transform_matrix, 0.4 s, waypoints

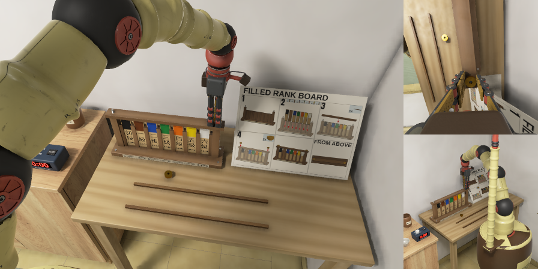R 698 -260 990, -1 1 -100, 100 -8 -1, 29. Base. Camera 21 -310 1605, 69 10 -72, 15 -99 0
matrix: 0.083 0.996 -0.011 0.698 0.997 -0.083 0.006 -0.260 0.005 -0.012 -1.000 0.990; gripper: 0.029
base: 0.000 0.000 0.000

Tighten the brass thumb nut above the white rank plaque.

matrix: 0.727 0.686 -0.008 0.702 0.686 -0.727 0.008 -0.262 0.000 -0.011 -1.000 0.990; gripper: 0.017
